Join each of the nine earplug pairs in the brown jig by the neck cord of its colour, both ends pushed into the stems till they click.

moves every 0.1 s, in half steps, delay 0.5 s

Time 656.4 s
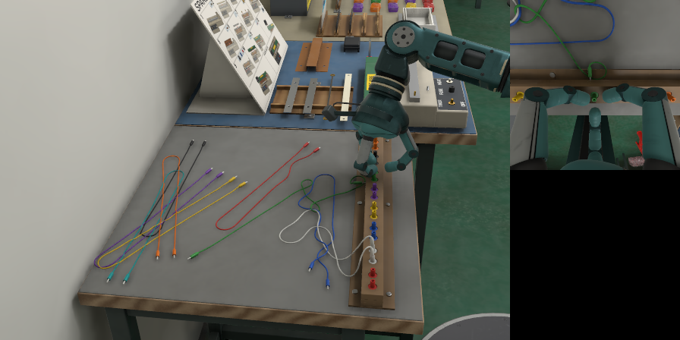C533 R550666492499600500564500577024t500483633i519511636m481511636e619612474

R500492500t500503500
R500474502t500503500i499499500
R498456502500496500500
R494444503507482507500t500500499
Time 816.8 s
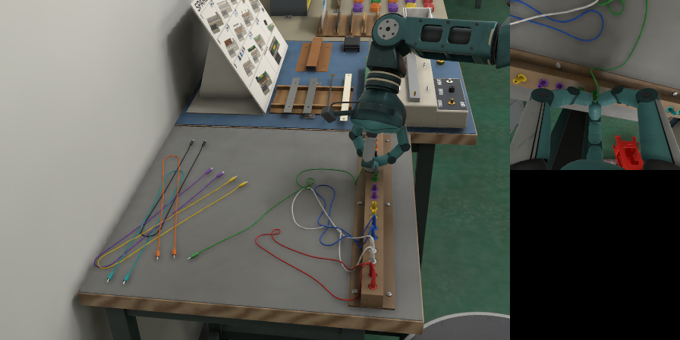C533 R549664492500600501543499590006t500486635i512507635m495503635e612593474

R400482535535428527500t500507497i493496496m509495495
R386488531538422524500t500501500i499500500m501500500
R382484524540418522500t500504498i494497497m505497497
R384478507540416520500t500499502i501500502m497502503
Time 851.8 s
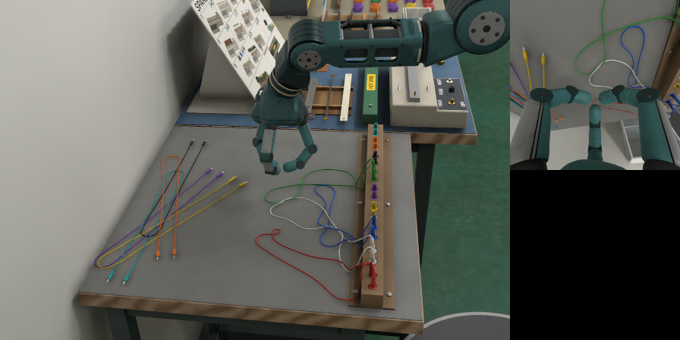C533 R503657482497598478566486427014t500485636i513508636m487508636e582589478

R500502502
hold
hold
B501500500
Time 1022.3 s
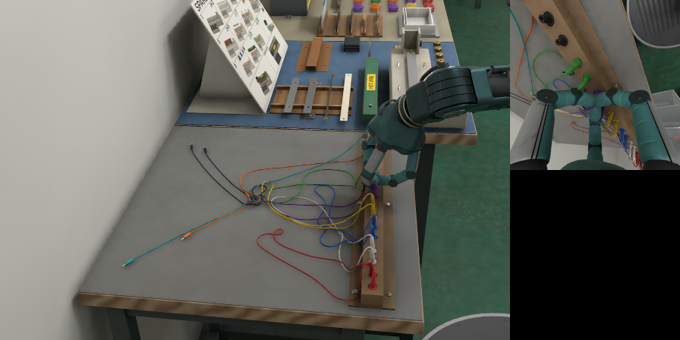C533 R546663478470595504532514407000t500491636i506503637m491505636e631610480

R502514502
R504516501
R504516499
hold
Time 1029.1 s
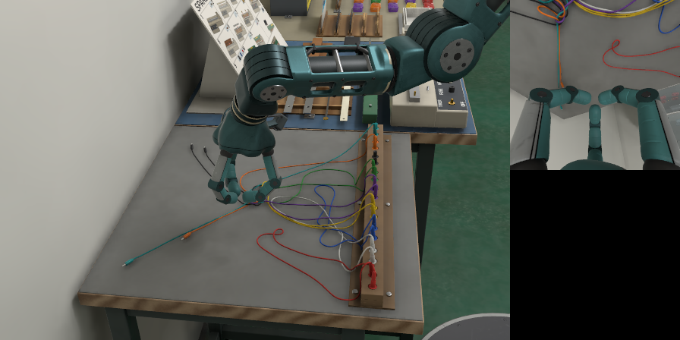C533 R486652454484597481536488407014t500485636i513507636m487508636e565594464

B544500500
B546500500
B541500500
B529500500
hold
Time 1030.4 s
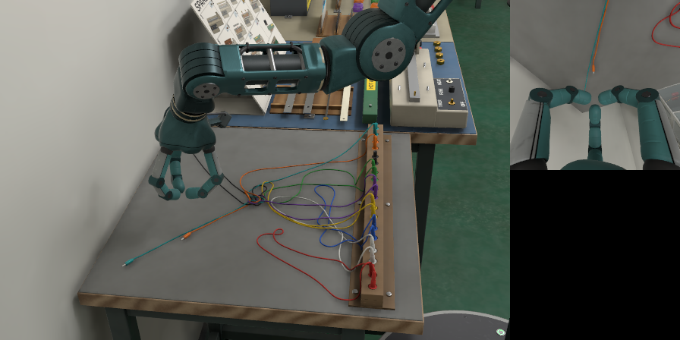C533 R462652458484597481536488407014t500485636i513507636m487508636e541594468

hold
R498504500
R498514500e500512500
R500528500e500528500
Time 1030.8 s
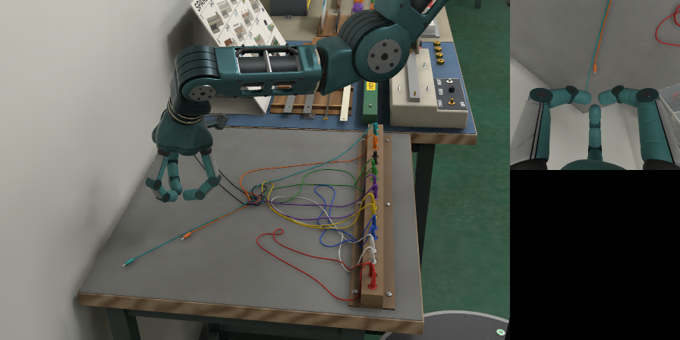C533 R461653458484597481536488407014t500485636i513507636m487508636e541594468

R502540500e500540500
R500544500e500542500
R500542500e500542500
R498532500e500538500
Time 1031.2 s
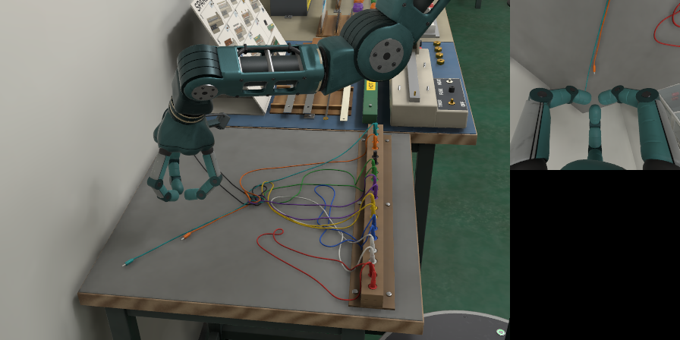C533 R461653458484597481536488407014t500485636i513507636m487508636e541594468

R500516500e500522500
hold
hold
hold
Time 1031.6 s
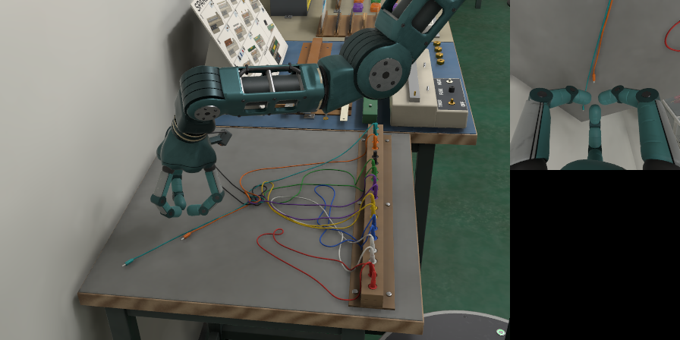C533 R462662458484597481536488407014t500485636i513507636m487508636e541601468

hold
R498520500
R498536500
R500538500500498500500
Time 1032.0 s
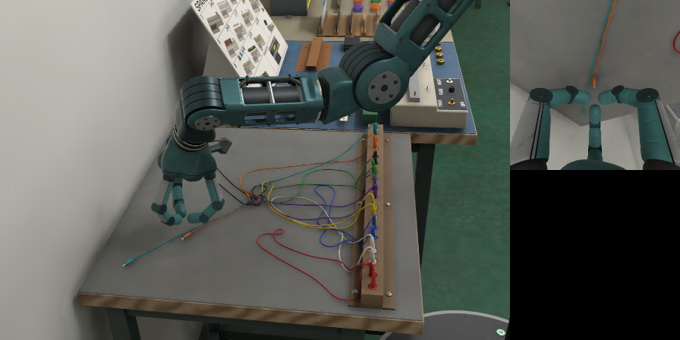C533 R461665458484597481536488407014t500485636i513507636m487508636e541606468

R500532500
R500524500
R500516500
R500508500
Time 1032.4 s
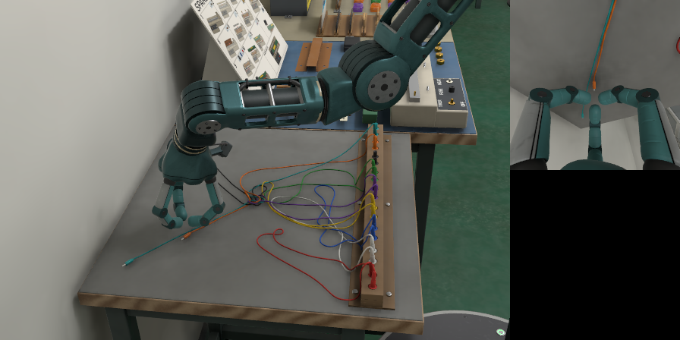C533 R461668458484597481536488407014t500485636i513507636m487508636e541606467

hold
hold
Rt500502501i499499501m502499500
Rt500504501i497498501m504498500
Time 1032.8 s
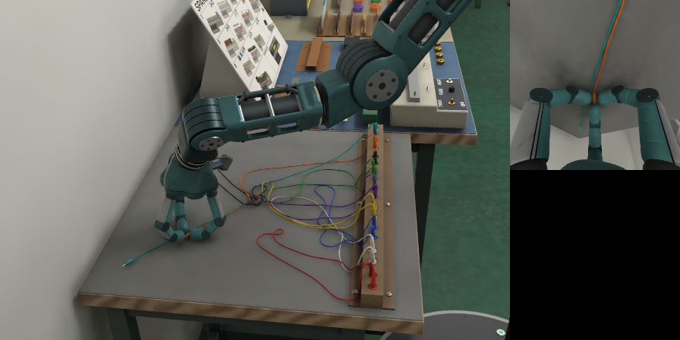C533 R461674458485597481537488408013t500485636i513507636m487508636e540605467

Rt500504501i496498501
Rt500504500i496498500m504498500
Rt500502500i498499500m504498500
Rt500499500i501500500m504498500
Rt500501499i498499499m502499499
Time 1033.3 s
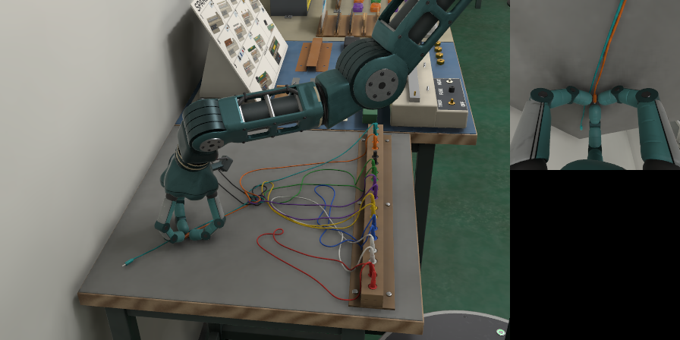C533 R461674458484597481537488408011t500487636i512507636m488507636e540605467

Rt500504498i495497497m504498497
Rt500506497i492496495m506497495
hold
hold
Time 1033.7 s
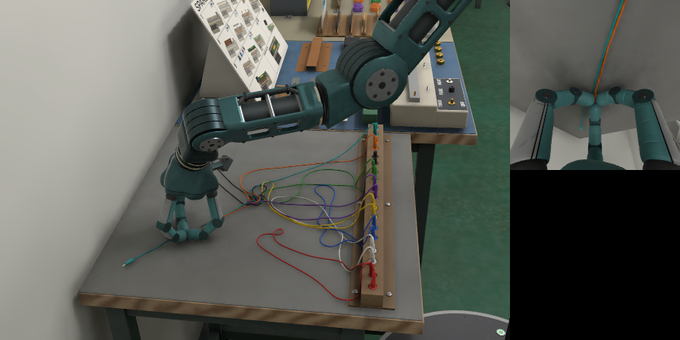C533 R461674458484597481537488408005t500490636i509505637m491505637e540605467

hold
hold
hold
R500496500
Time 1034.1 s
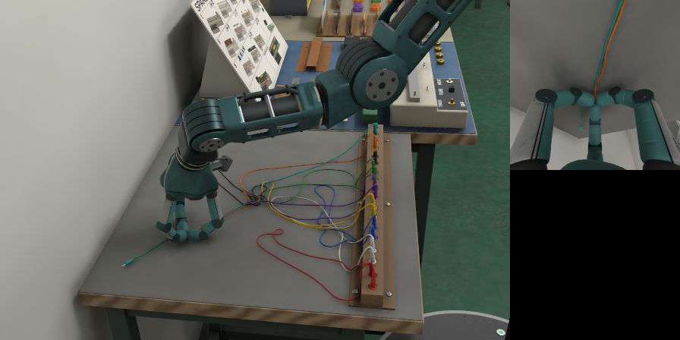C533 R461674458484597481537488408003t500490636i509505636m492504636e540605467

R502488500
R500474500
R500466500
R500464500
R502468500
R500480500
hold
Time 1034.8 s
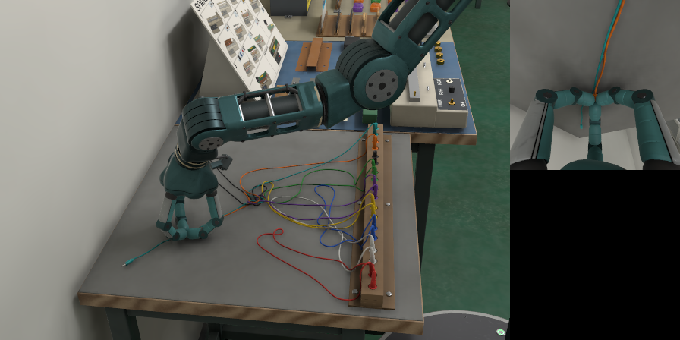C533 R461673458484597481537488408003t500490636i509505637m492504636e540606467

hold
hold
R500476500
R499454506500506502500
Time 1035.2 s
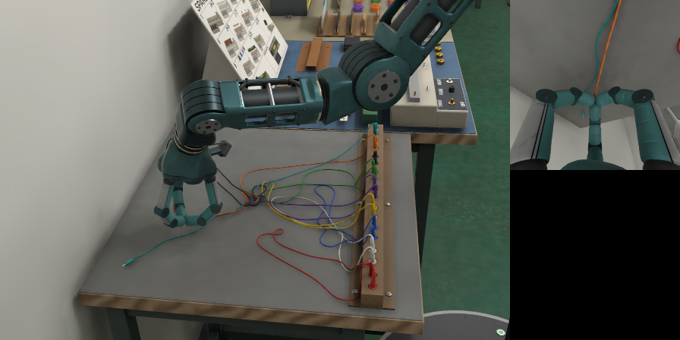C533 R461666458484597481537488408003t500490636i509505637m492504636e541606468

R490450526494532511500
R482458550487562518500
R475470567478580526500
R472480574470588529500
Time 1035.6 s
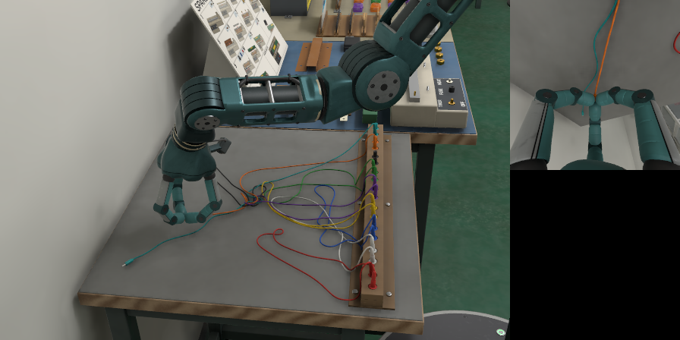C533 R461665458485597481537488408003t500490636i509505637m492504636e541606468

R474484577464590528500
R479484581460588527500
R488486587459588523500
R499490591457590519500
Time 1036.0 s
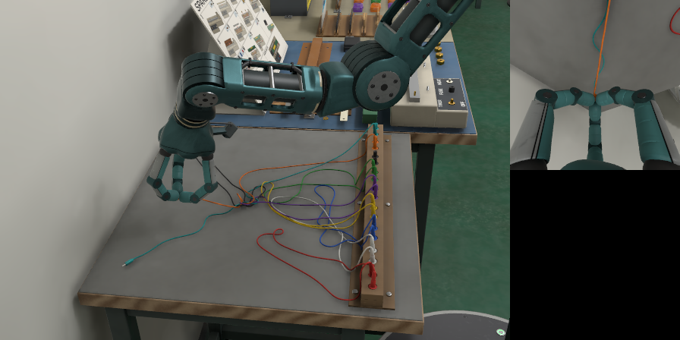C533 R460656462476595481522486403003t500490636i509505637m492504636e542607469

R510492596458590517500
R521494600460592515500
R531494604464594514500
R542498605466594514500
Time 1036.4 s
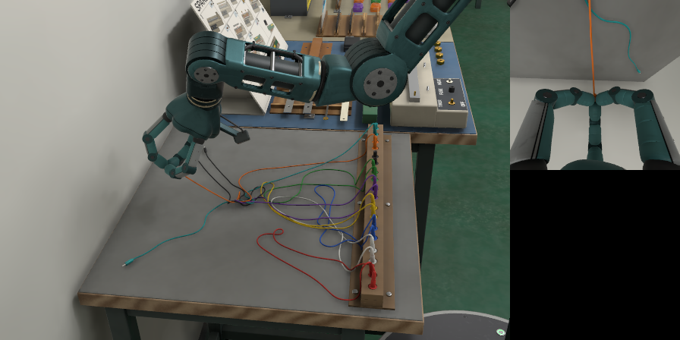C533 R452650481442581488458458419003t500490636i509505637m492504636e543609477

R553502599466594514500
R560504593464594516500
R569506584462592514500
R577508572460592513500
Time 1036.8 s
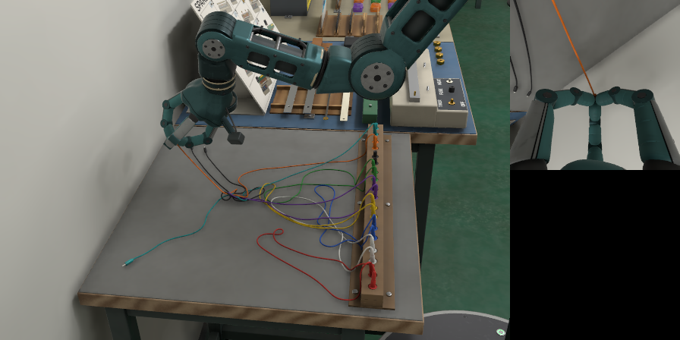C533 R454648502430571509429433478003t500490636i509505637m492504636e546610485

R587512561459592509500
R594514551460592505500
R595516537460592501500
R598516526459594497500
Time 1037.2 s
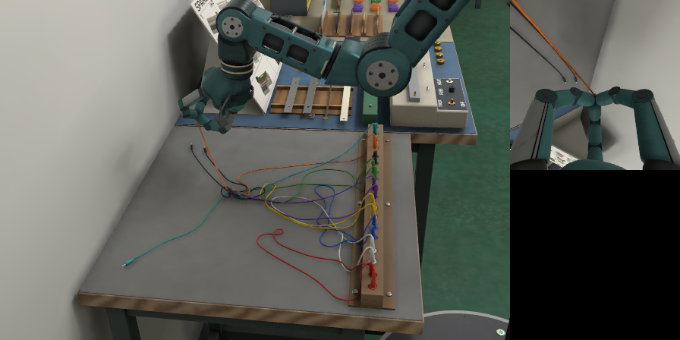C533 R465648525439570538446429545003t500490636i509505637m492504636e552613492

R596512515461594496500
R591510501459594497500
R583504488457592497500
R579500477454590493500
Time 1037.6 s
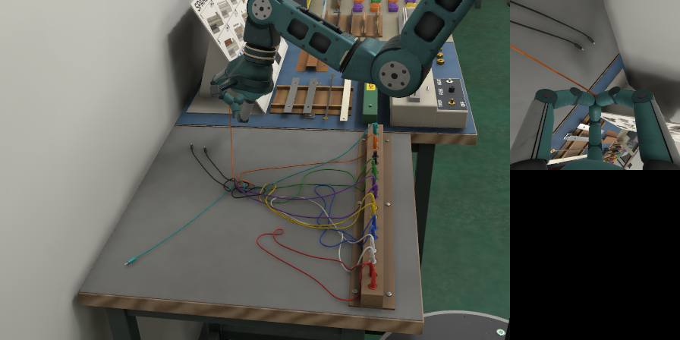C533 R485651539466580548498448585003t500490636i509505637m492504636e560616497

R573496466452588490500
R570496456449586488500
R562494455453578484500
R554496461458568479500
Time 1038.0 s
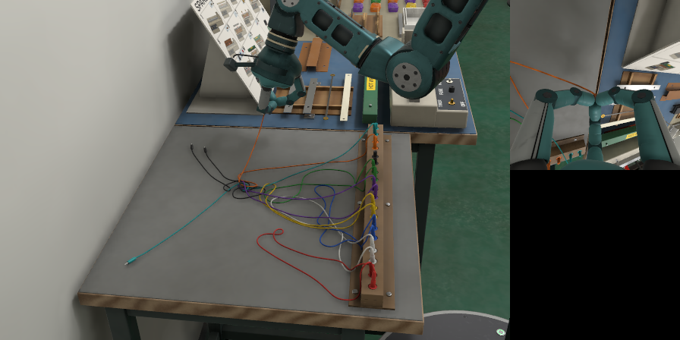C533 R506654542497594534558474577003t500490636i509505637m492504636e567618499

R536506472470548481500
R521516482482528487500
R511512492491512493500
hold
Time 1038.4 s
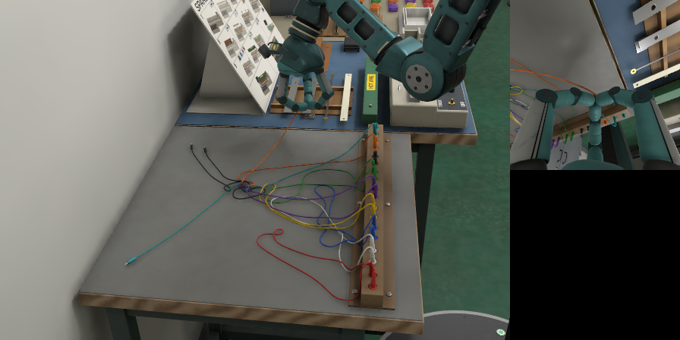C533 R523654534513599493595490531003t500490636i509505637m492504636e574620499

hold
hold
hold
B499500500
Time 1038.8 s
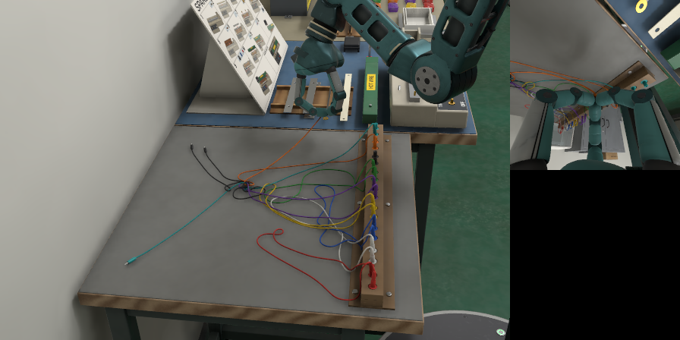C533 R532655526517592464598481497003t500490636i509505637m492504636e578621498

B491500500
B476500500
B461500500
B452500500
B450500500
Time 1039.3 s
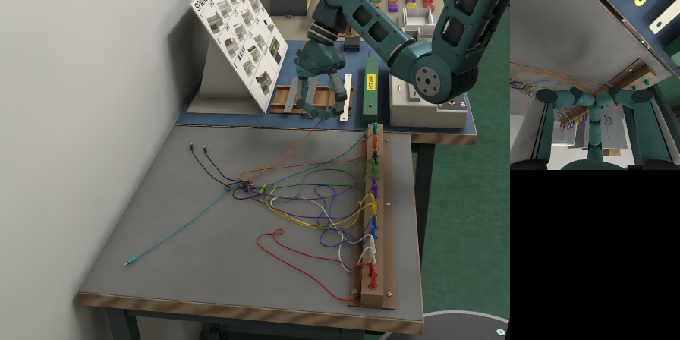C533 R532655526517591463598480496003t500490636i509505637m492504636e578621498

B455500500
B466500500
B481500500
hold
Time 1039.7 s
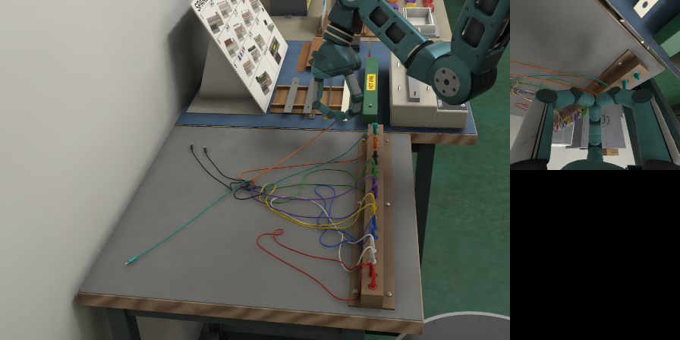C533 R540656525518591463598479496003t500490636i509505637m492504636e587621496

hold
hold
hold
hold
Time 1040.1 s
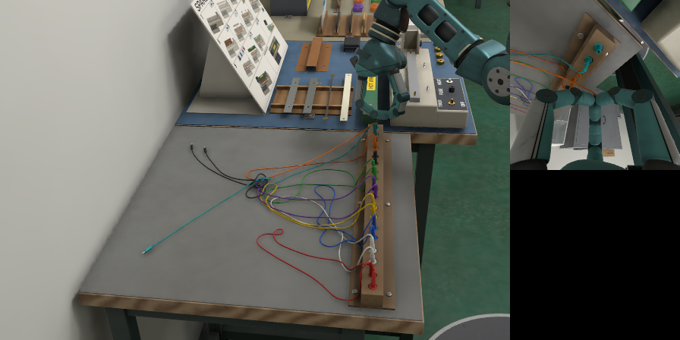C533 R562655521517591463598480496003t500490636i509505637m492504636e606621493

R490504489
R473510482
R468512479
R473510482
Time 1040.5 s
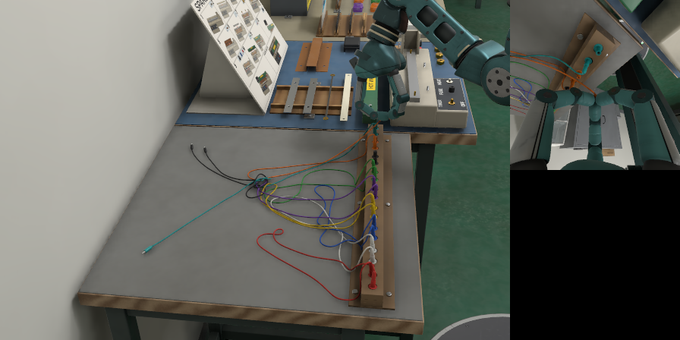C533 R561655521517591463598480496003t500490636i509505637m492504636e608621493

R486504490
R497500496
hold
hold
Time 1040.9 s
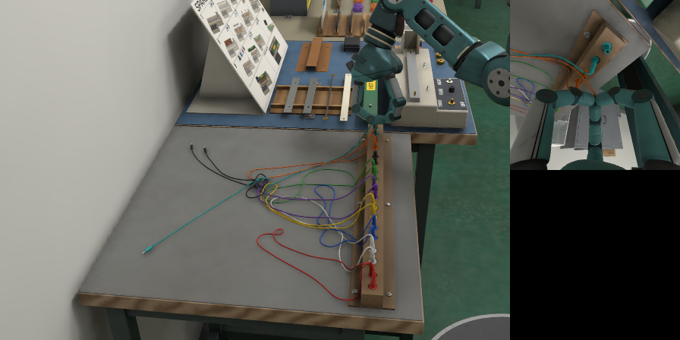C533 R558656519517591463598480496003t500490636i509505637m492504636e607621492

R500520500
R500538502
R500536502
R502524500
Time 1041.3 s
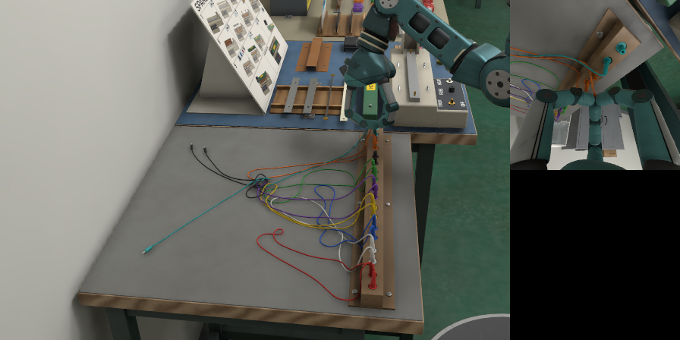C533 R556657517517591463598480496003t500490636i509505637m492504636e606621492

R502516500
R500514500
R500516498
R502518500
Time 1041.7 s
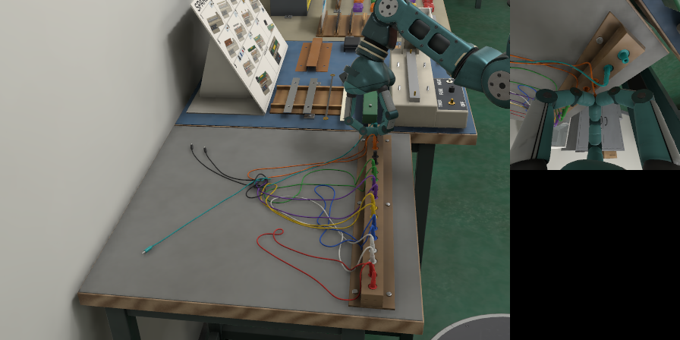C533 R555661517517591463598480496003t500490636i509505637m492504636e607621491

R500518502
R497514505
R493506509
R490504512
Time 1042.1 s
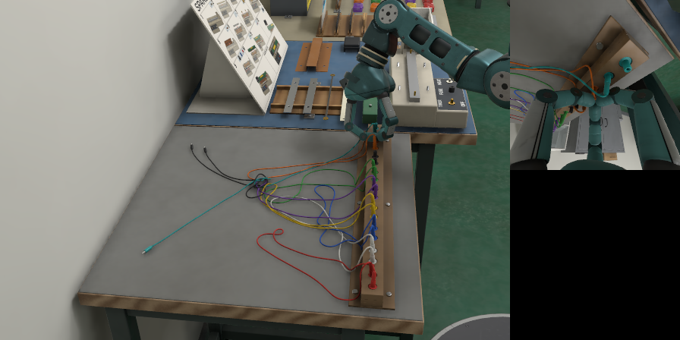C533 R556665517517592463598480496002t500491635i508505635m492504636e607621490

R488502516
R487502518
hold
hold
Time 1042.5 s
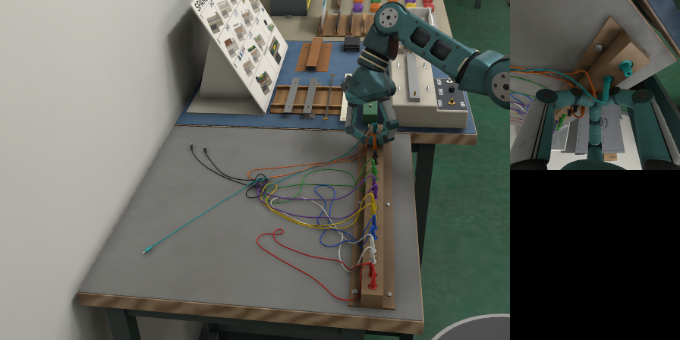C533 R556667517517591463598480496002t500491635i509505636m493504636e607621490

R491498510
R493494505
R494488503
R496482503
